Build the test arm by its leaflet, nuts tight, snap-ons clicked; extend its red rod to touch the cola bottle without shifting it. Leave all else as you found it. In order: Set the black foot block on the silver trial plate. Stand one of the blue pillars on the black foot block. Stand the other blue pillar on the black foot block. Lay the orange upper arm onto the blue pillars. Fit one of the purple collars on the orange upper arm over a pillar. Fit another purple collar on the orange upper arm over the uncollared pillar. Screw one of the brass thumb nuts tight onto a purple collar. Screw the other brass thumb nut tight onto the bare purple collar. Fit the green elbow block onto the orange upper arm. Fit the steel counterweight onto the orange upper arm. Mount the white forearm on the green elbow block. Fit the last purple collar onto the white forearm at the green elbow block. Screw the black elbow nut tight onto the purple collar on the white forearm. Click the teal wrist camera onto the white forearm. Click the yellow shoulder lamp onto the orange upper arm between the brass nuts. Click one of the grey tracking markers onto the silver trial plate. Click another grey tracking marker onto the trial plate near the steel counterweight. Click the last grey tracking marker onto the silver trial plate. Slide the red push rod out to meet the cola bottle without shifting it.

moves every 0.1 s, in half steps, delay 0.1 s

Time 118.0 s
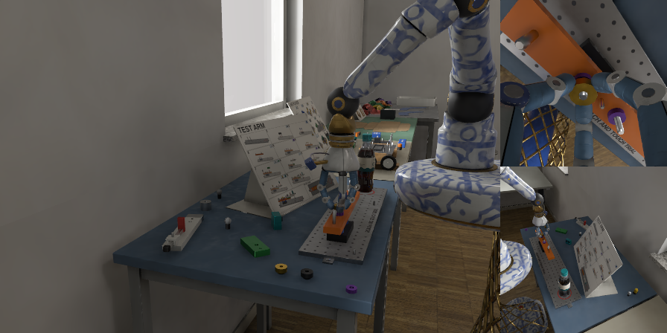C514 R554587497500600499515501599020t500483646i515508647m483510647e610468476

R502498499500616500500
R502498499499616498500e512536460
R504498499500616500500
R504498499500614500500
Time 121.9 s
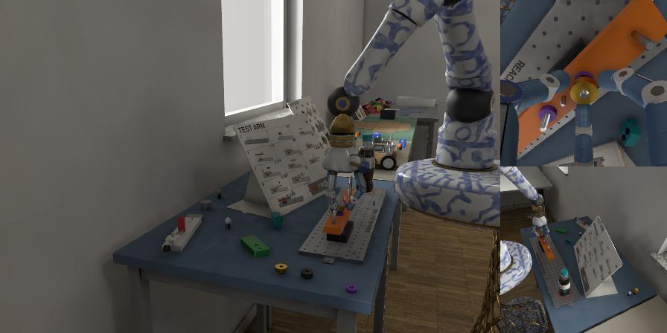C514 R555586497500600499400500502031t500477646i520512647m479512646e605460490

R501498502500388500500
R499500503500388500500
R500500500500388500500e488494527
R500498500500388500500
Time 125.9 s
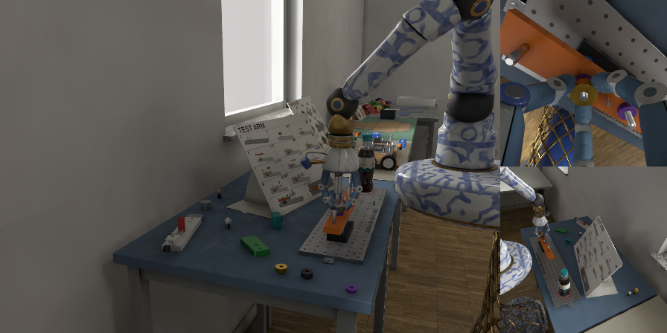C514 R554587497501600499547500588020t500483646i515508646m483509646e610472471

R503498501500616500500e512534462
R503498501500616500500
R503498501500614500500
R503498501500602500500e509530471
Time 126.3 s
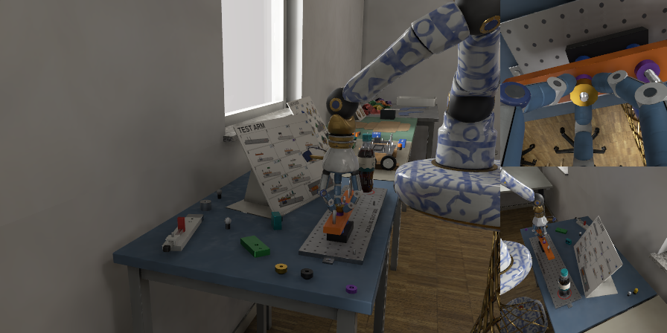C514 R555587497501600499596500530020t500484646i515509646m483510646e612477465

R504498501499584498500
R502498499499550498500
R502498499
R502498499502502499500
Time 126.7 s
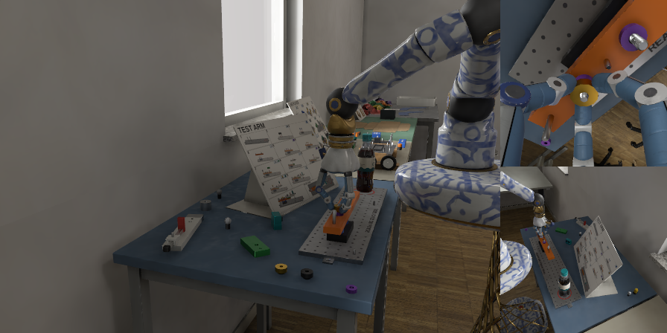C514 R555587498501600499598499479020t500484646i515509646m483510646e613482461

hold
R502498499500498500500m517492491
hold
hold
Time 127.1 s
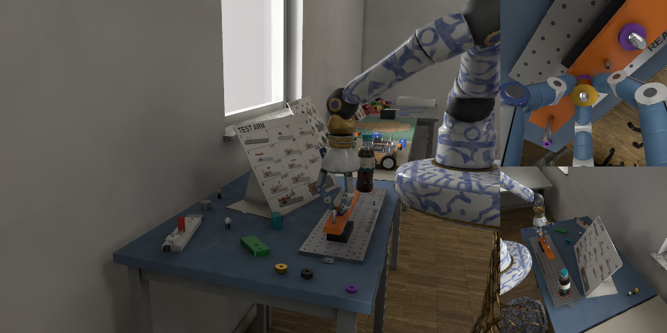C514 R555588498501600499598499478020t500484646i515509646m482510646e613482460

R502498499500494500500t500508497i487496494m513494494
R502498499500484500500t500503499i495499498m505498498
R501498497500446500500t500499500i501500500m499500500
R501498497500406500500t500499500i501501500m499501500e494474521
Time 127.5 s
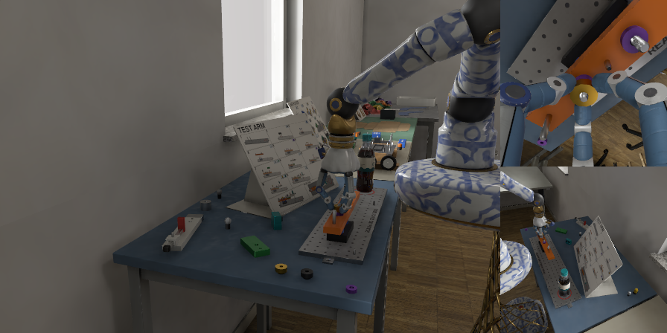C514 R555587497501600499600499497022t500482647i516509646m482509646e613480462

R502498499500386500500t500498500i501501500m499502500
R502500499500384500500i502501500m498502500
R502500499500386500500t500498499i503501500
R502498499502386499500m499500500e492472532
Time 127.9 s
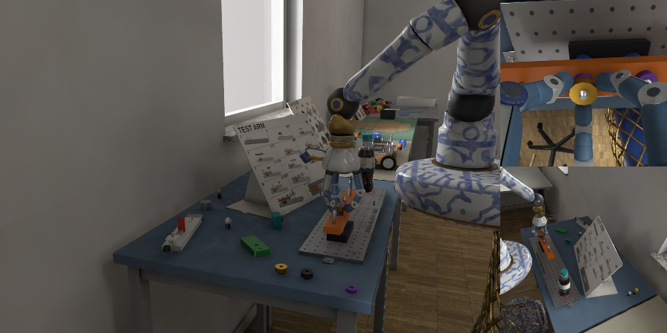C514 R555587497501600499567500574027t500480647i518511647m480511647e611473469

R500498500502386499500
R500498500500386500500m501500500e489474537
R500500500497386499500t500499500
R502500499499386498500t500498501
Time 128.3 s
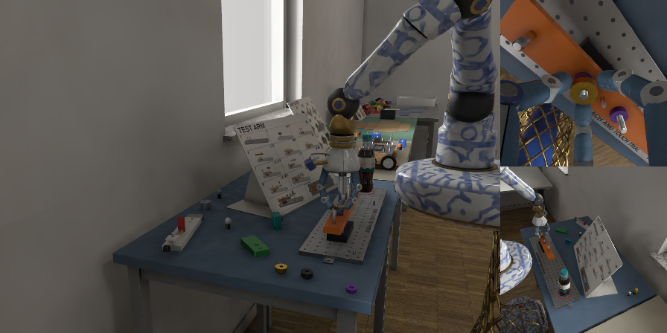C514 R555587497501600499497501600029t500479646i520511647m480511647e610469474

R500498500500386500500e491478537
R501498502500386500500
R501500502500386500500
R501500502500388500500m499500500
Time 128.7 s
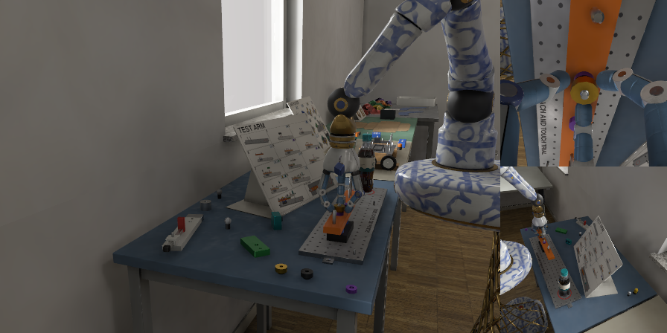C514 R555587497500600500415500552030t500477647i520511647m480511647e606462486

R503498501499388498500e489484535
R502498499499386498500
R500500500500386500500i501500500
R499500503500388500500e490490533
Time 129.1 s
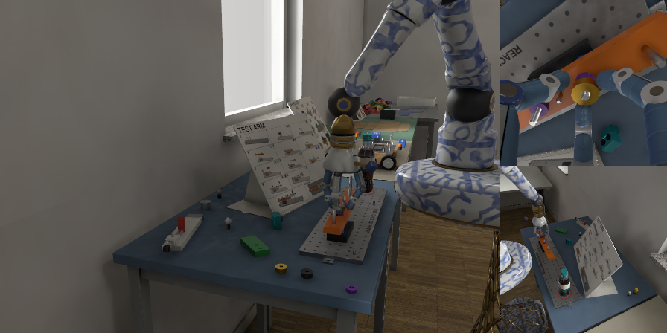C514 R555587497500600500402500479030t500477647i520511647m479511647e605460492

R499498503499386498500
R500498500499386498500
R500500500500386500500
R501500502500388500500e491496529
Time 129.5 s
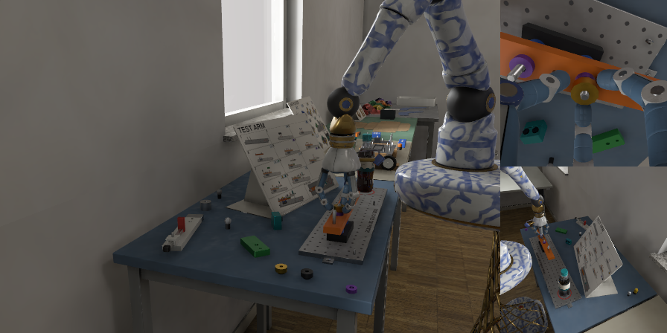C514 R555586497500600500453500412031t500477647i521511647m479511647e602458500

R500498500499388498500
R500500500500386500500
R498500501500386500500e491498529
R500500500500396500500
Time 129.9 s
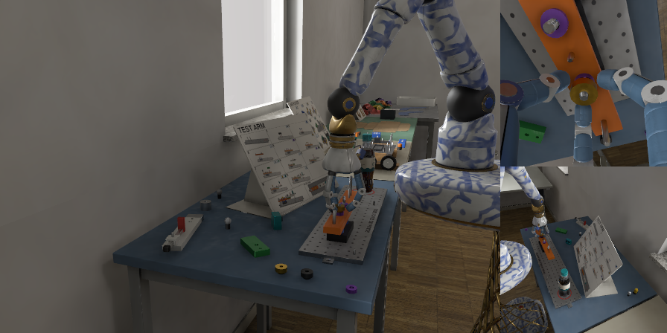C514 R554586497499600500548500412031t500477647i521511647m479511647e599457508

R500500500500436500500
R501498502500478500500
R500498500
R500500500
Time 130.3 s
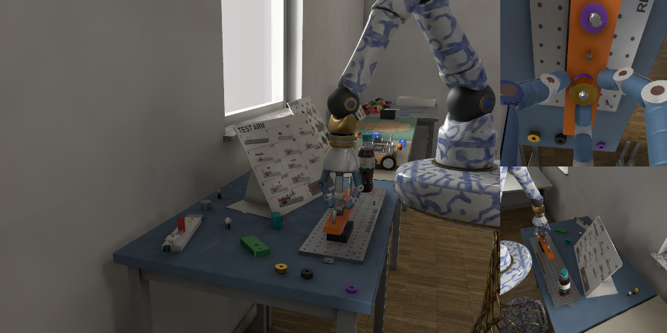C514 R554586497499600500571501430031t500477647i521511647m479511647e599457510

Rt500503500i497499500m503499500
R500500500497502499500t500505500i495498500m505498500
R500500500497512499500t500506500
R500500500500550500500t500506500i495498500m505497500
R500500500500590500500t500503500i499500500m500499500e509502470
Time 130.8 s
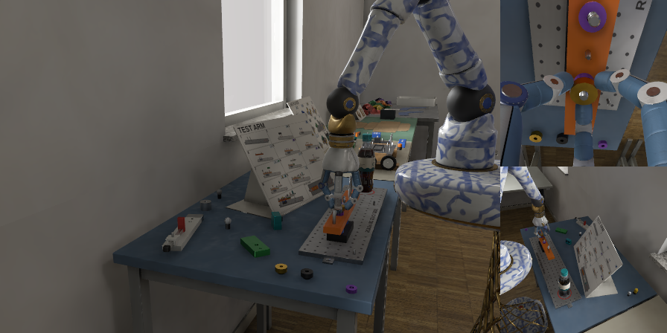C514 R554586497500600499564500423023t500481647i517510647m482511647e599457510

R502500499500610500500t500510494i486492492m514490492
R502502499500616500500t500521487i473485481m526483481
R500502500500616500500t500528481i465480471m535478471
R500498500499616498500t500527483i466482473m534479472
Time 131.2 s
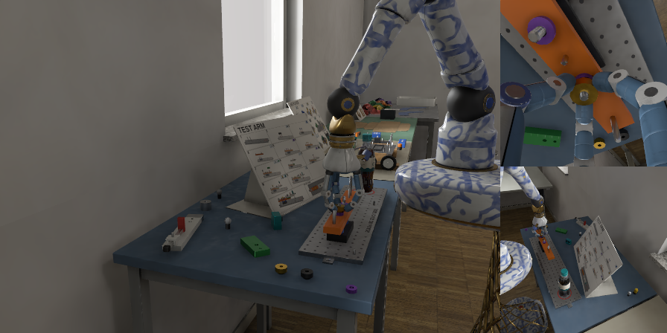C514 R555587497500600499486499401019t500484646i516508646m484510646e601458503

R499498498499616498500i466484475
R499498498502612499500i466489476m533477473e512508462
R499498498502592499500i465490476
R500498500500570500500
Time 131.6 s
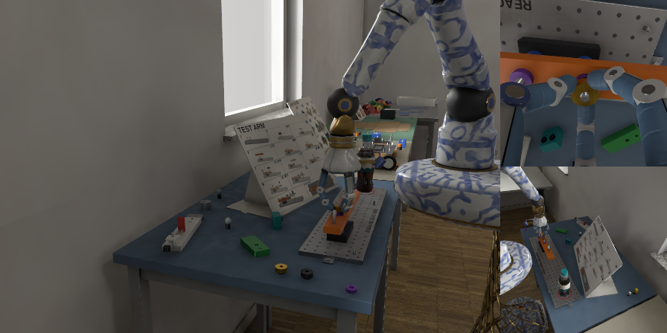C514 R555587497500600499416500445018t500485645i516503645m485512646e603459496

R498498501500560500500i465491476m532476472
R498498501500558500500e507506477
R498498501500558500500i464492476
R498498501500558500500
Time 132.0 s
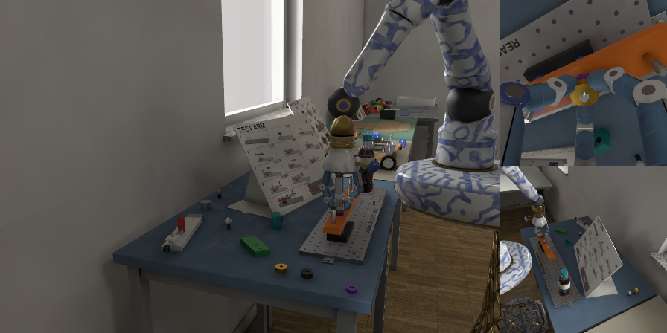C514 R555587497500600499401500484018t500484645i516504645m485511646e604460492

R499498503500558500500i464493476m532476473
R499498503500558500500
R499498503500558500500
R499498503500560500500
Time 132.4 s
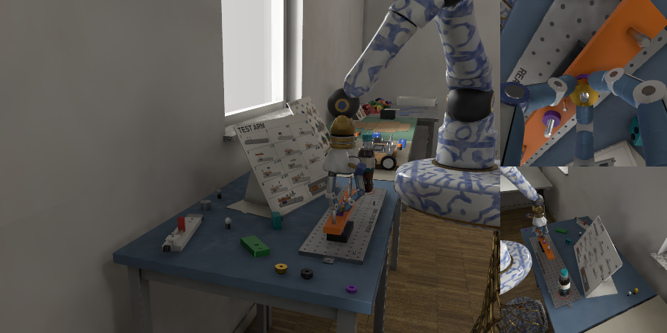C514 R555587496500600499404501529018t500484645i515505645m484510646e605461488

R499498503500560500500i464494476m532476472e509512476
R501498502500558500500
R501498502499558498500
R499498504499560498500
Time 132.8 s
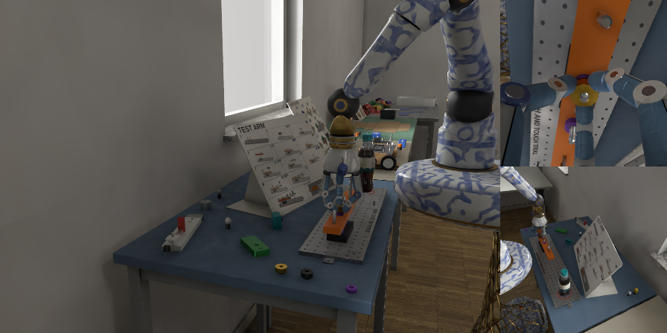C514 R555587496500600499430501572018t500485645i515505645m484511646e607464482

R501498502500560500500t500525485i463495476m531474472
R501498504500560500500
R501498504500560500500
R501498502502556499500e508514474
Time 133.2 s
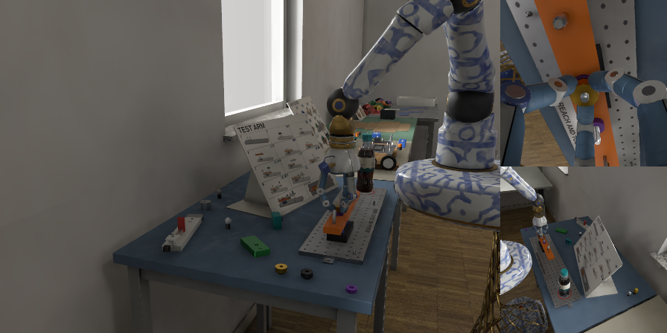C514 R555587496501600498464502593018t500485645i516505645m484511646e608466480

R501498504500542500500i462498476m530472472
R501498504500530500500
R501498504500524500500t501524485i461500476m528468471
R501500502500494500500
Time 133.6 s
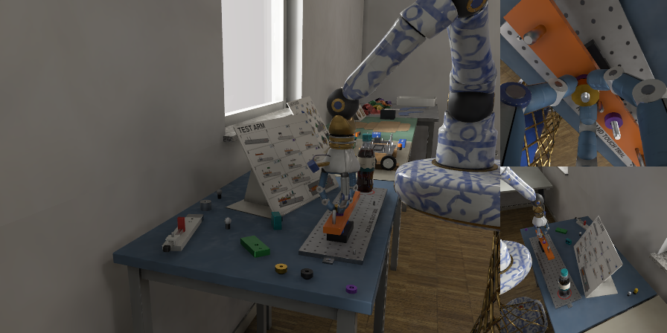C514 R555587496501600499495501600018t500485645i516503645m486514646e609468476

Rt501524485i460502476m527467471
hold
hold
Rt501524485i461503476m528467470
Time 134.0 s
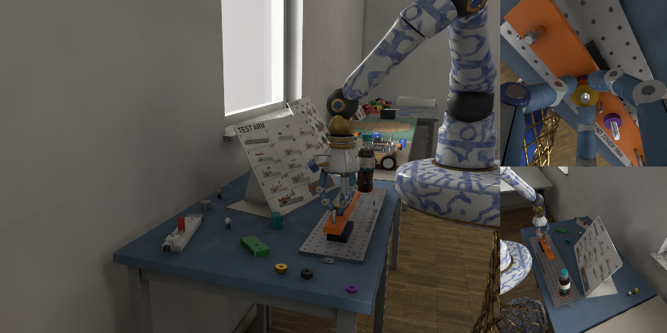C514 R554587496501600499492501600018t500485645i516504645m485513646e608468476

R501498502500500500500t501516491i471498484m522476482
R501498502500494500500t500504498i493500498m505494497
R503498501500492500500t500499500i501500500m500501500
R503498501500494500500t500499500i501501500m499501500
R503492501500494500500t500499500i501502500m499501500
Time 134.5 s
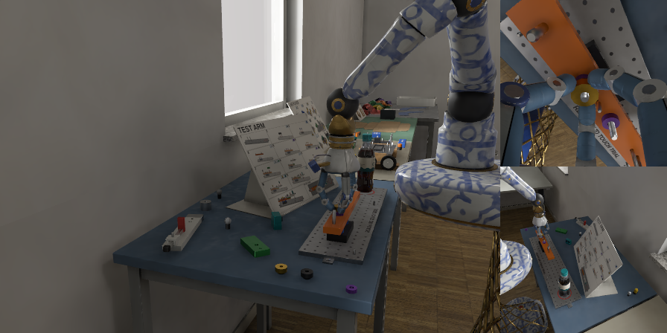C514 R555587496501600499487501599022t500483646i518504645m484514647e609467477

R504474501500482500500t500498500i501502500m498500500
R506458498500462500500t500492500i505506500m494502500
R498462488500432500500t500491500i506508500m494501500
R478474474500410500500i505507501m495500500e500486519
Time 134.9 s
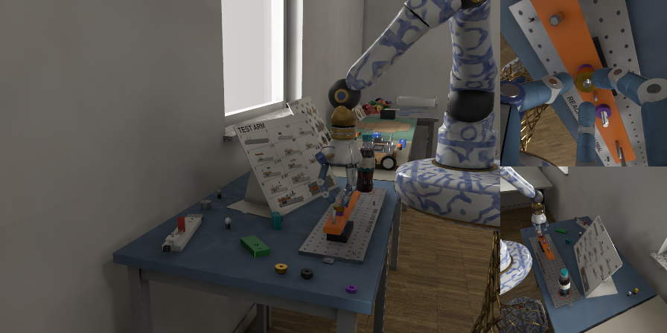C514 R555581496500600499466501594030t500478646i521507645m480515647e612463480

R445482455500406500500t500496501m497499500e478508503
R421490440500406500500i501502501e458526495
R410500433500406500500m499499500e447538493
R414512432498404501500i500501500e442544492
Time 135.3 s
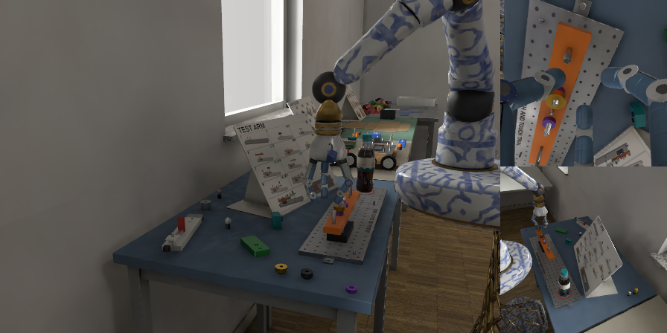C514 R539578484501600500408501539039t500472647i524513647m476514647e604467481

R425528435498402501500
R437538439499402503500
R447546444499402503500
R453550448496404501500
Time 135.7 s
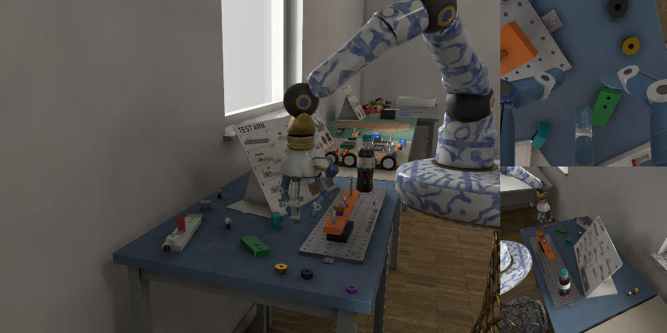C514 R525585470501600500406501466039t500472647i524514646m476514647e592478480

R459550453496412501500e457554498
R467544458499424503500
R476532468499444503500
R485520480498464501500
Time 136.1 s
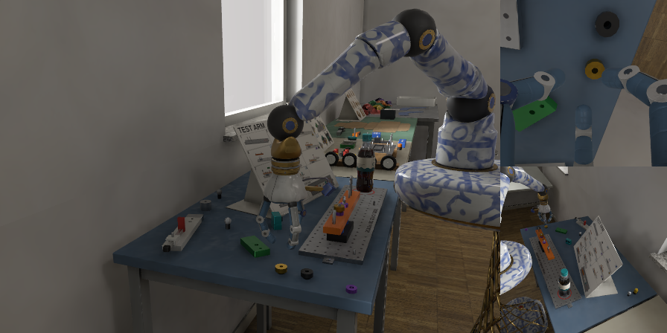C514 R517594461500600500440500420039t500472647i524514646m476514647e584489479

R493510492498482501500
hold
hold
hold
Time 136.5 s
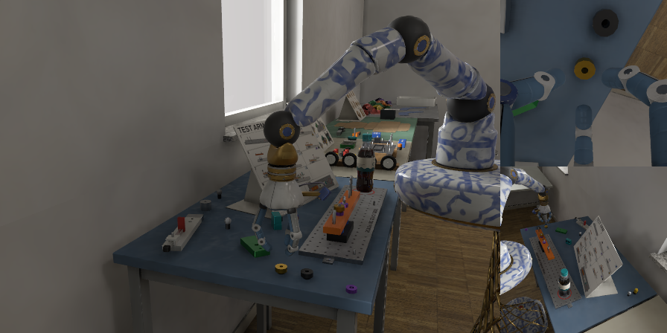C514 R516595460500600499446499416039t500472647i524514646m476514647e583490480

R500524500500500500500
R499546498
R499550498
R500540500
